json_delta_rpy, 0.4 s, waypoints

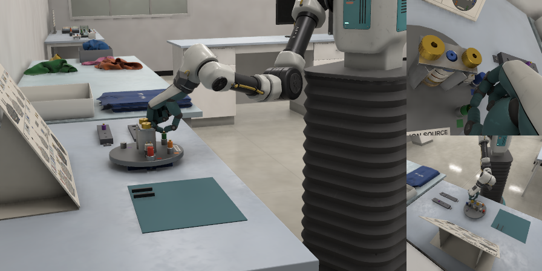R 587 -271 60, -3 -3 -100, 50 -87 1, 0, tips 17 38 107, 19 53 109, 7 45 63, -10 43 56, -22 42 51. Base. Camera 1465 806 407, -67 -70 -25, -72 69 -2

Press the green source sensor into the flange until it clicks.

{"arm": {"position": {"x": 0.3, "y": 0.8, "z": 1.2}, "rotation": {"roll": 0.0, "pitch": -0.1, "yaw": 0.0}, "grip": 0.06, "thumb": {"thumb_x": -0.1, "thumb_y": -4.4, "thumb_z": -0.2}, "index": {"index_x": -0.9, "index_y": 9.6, "index_z": -1.0}, "middle": {"middle_x": 0.0, "middle_y": -1.0, "middle_z": 7.0}, "ring": {"ring_x": 0.0, "ring_y": -4.0, "ring_z": 4.0}, "little": {"little_x": 1.0, "little_y": -2.0, "little_z": 5.0}}, "base": {"forward": 0.1, "left": 0.0, "turn_left": 0.0}}
